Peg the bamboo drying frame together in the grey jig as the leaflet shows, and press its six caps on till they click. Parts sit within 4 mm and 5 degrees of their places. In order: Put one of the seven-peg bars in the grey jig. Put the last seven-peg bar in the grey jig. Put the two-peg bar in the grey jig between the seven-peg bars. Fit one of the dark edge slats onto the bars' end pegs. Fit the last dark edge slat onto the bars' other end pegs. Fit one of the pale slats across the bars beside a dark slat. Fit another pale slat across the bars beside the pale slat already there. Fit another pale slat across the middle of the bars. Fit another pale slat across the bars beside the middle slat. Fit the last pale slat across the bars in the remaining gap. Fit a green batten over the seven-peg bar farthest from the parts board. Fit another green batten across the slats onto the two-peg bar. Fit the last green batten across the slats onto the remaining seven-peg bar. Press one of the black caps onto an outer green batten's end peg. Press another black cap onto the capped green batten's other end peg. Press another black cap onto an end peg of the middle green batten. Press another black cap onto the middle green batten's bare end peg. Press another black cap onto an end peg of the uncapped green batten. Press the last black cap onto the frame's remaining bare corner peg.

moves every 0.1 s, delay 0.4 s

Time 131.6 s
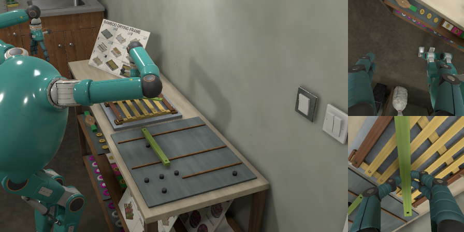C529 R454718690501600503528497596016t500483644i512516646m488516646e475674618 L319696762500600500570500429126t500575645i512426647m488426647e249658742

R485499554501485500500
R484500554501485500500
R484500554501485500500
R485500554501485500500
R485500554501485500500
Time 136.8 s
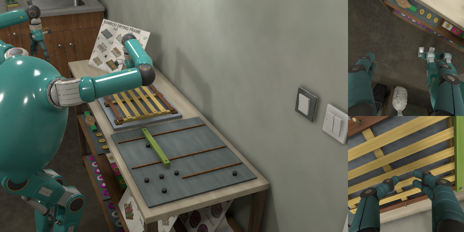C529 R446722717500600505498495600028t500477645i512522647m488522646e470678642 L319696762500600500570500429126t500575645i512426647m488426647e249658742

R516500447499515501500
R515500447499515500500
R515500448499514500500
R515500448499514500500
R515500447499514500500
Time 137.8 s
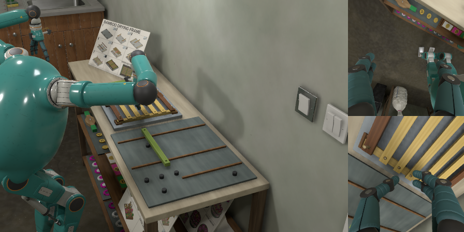C529 R464721656502600504553496585028t500477645i512522647m488522646e467665579 L319696761500600500570500429126t500575645i512426647m488426647e249658742

R515499448500515500500
R516499448500515500500
R516500448499514500500
R515501448500514500500
R515504450500514500500
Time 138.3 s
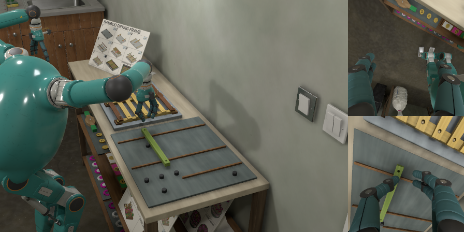C529 R472721628503600503574496567028t500477645i512522647m488522646e444648557 L319696761500600500570500429126t500575645i512426647m488426647e249658742

R512514460499513500500e484496493
R508523473499511500500
R505521486500507500500
R502515495500504499500
R500508500
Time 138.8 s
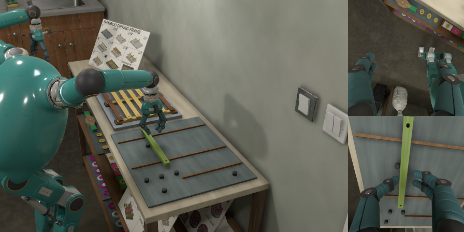C529 R479722602503600502588496548028t500477645i512522647m488522646e427641550 L319696761500600500570500429126t500575645i512426647m488426647e249658742

R499502500499501500500
R500500500
R500500501500500500500
hold
R501501500
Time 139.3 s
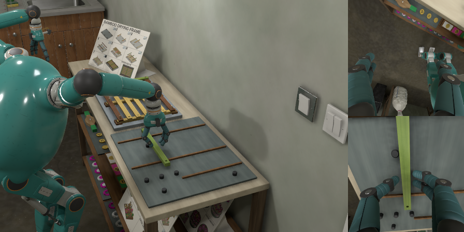C529 R481731597504600501592496539028t500477645i512522647m488522646e428641550 L319696762500600500570500429126t500575645i512426647m488426647e249658742

R501504500
R500509500
R500512500
R500508500
R500503500
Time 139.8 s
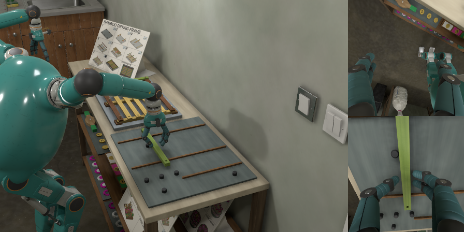C529 R481731597504600501592496539028t500477645i512522647m488522646e428641551 L319696761500600500570500429126t500575645i512426647m488426647e249658742

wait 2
Rt500504500i500496500m500496500
Rt500505500i500495500
Rm500496500
Rt500505500i500495500m500495500
Rt500499500i500499500
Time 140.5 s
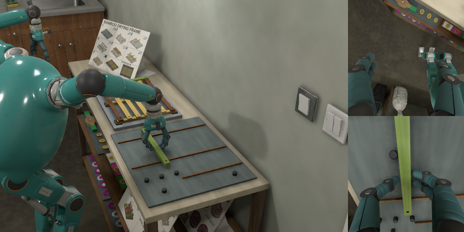C529 R481735597504600501592496539027t500477645i512522647m488522646e430642551 L319696761500600500570500429126t500575645i512426647m488426647e249658742

Rt500505498i500496499m500496499
Rt500516493i500488495m500489495
Rt500526487i500481492m500482492
R500499500t500528486i500479491m500480491
R500494500i500479491
R500487500t500526487m500480491
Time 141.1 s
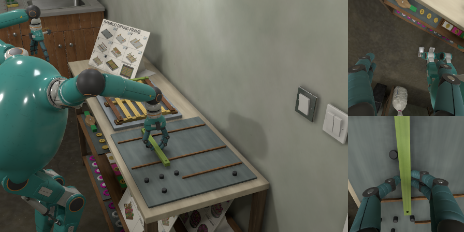C529 R481735597504600501592496539018t500482645i512517646m488516646e430642551 L319696761500600500570500429126t500575645i512426647m488426647e249658742

R499475502
R498466507500499500500
R495468521500492500500
R491476536500485500500e513507502
R489487545500482501500e525512507
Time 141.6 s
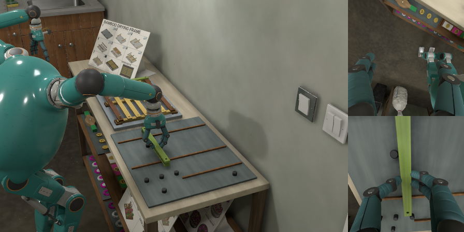C529 R481731597504600501592496539016t500484644i512516646m488516646e427641551 L319696761500600500570500429126t500575645i512426647m488426647e249658742

R489495548500481500500e532514512
R488500549500480500500
R488500550500481500500
R488500550500481501500
R488500549500481501500
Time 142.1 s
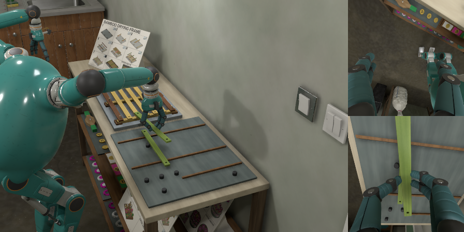C529 R476718616503600502579496561016t500484644i512516646m488516646e435644553 L319696761500600500570500429126t500575645i512426647m488426647e249658742

R488500549501481500500
R488500549501480500500
R489500550500480500500
R489500550500481500500e531527551
R488500550500481500500e524520553
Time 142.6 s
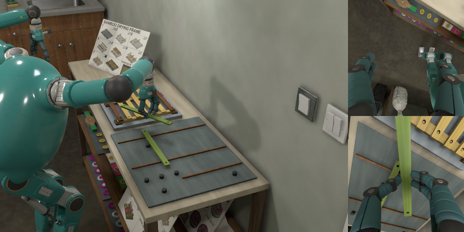C529 R470718644502600503553497585016t500484644i512516646m488516646e458657568 L319696761500600500570500429126t500575645i512426647m488426647e249658742

R488500550500481500500e519518554
R488500550501481500500
R488500550501481500500
R488500549500481500500
R488500549500481500500
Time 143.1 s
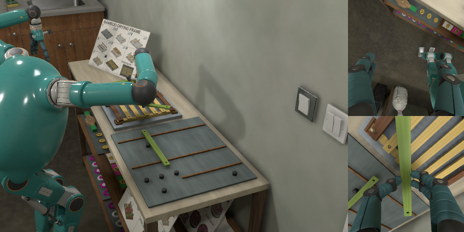C529 R463718671500600503518497598016t500484644i512516646m488516646e473671596 L319696761500600500570500429126t500575645i512426647m488426647e249658742

R488500550501481500500
R488501549501481500500
R490507543501483500500
R492513535501486500500
R495515521500492500500
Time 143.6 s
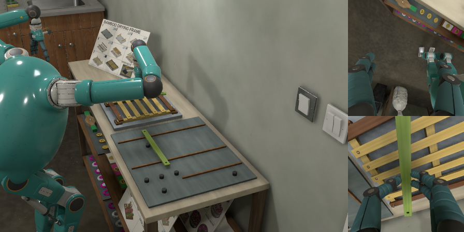C529 R456718698498600503482497598016t500484644i512516646m488516646e475677626 L319696762500600500570500429126t500575645i512426647m488426647e249658742

R498513509500497499500
R500508502
R500502500501500500500
R500500500
hold
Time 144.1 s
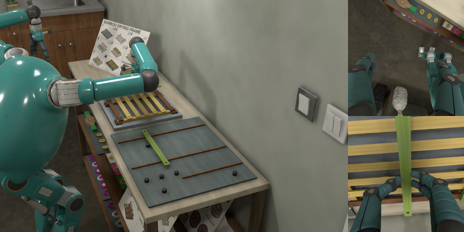C529 R453724714498600502462497593016t500484644i512516646m488516646e471681641 L319696762500600500570500429126t500575645i512426647m488426647e249658742

hold
R500501499500500501500
R500504499
R500507500501500501500
R500510500e501502497
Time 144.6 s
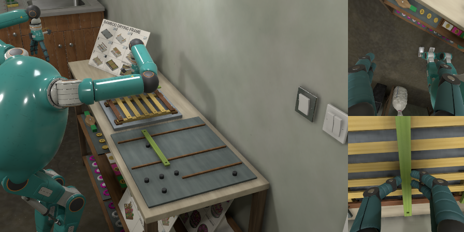C529 R453725714498600503462497593016t500484644i512516646m488516646e471681641 L319696762500600500570500429126t500575645i512426647m488426647e249658742

R500511500500500500500
R500510500
R500506500
R500502500
hold
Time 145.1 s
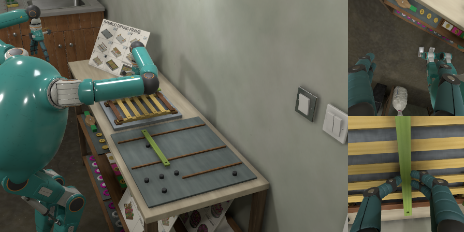C529 R453729714497600503462496593016t500484644i512516646m488516646e471683640 L319696761500600500570500429126t500575645i512426647m488426647e249658742

hold
Rt500513495i500489496m500489496
Rt500501500i500499500m500499500
Rt500499500i500501500m500501500
Rt500498500i500503500m500503500
Rt500499499i500503500m500503500
Rt500499499
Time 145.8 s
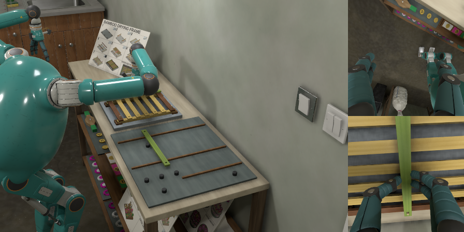C529 R453731714497600503462496592017t500482645i512517646m488516646e471684640 L319696761500600500570500429126t500575645i512426647m488426647e249658742

Ri500502500m500502500
Ri500502500m500502500
Ri500502500m500502500
hold
hold
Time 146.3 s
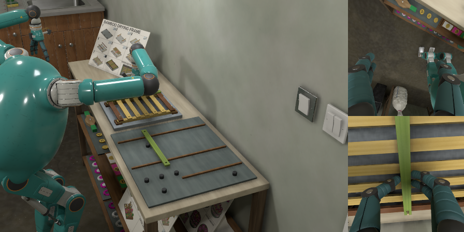C529 R453731714497600503462496592022t500480644i512519646m488519646e471684640 L319696761500600500570500429126t500575645i512426647m488426647e249658742

R500495499i500502500m500502501
R501489497
R503482488500502500500t500499500
R505480477500505500500t500498501
R509484465500511500500
R511491456500516500500
R512496451499518500500
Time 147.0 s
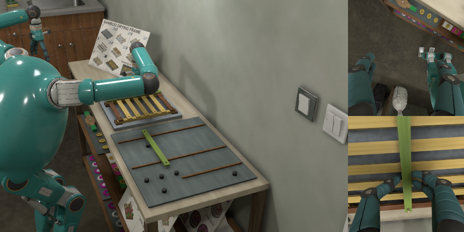C529 R453727711497600503463496593025t500479644i512522646m488521647e472682638 L319696762500600500570500429126t500575645i512426647m488426647e249658742

R512499450499519500500
R511500450499519500500e500489445
R511500450499518500500e495484446
R512500451499518500500
R512500451500518500500
